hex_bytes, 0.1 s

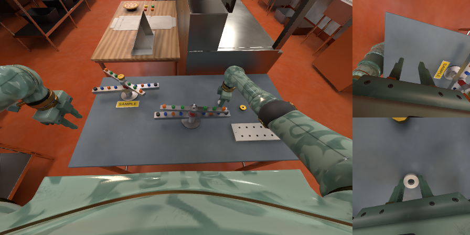R 278 604 472, 1 100 0, -23 0 -97, 37. L -404 429 238, 2 100 0, -4 0 100, 39. Base. Camera 616, 0 86 51, 100 0 0

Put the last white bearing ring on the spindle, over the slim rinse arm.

7E2821773800800800C17800800800800800800A48800800800
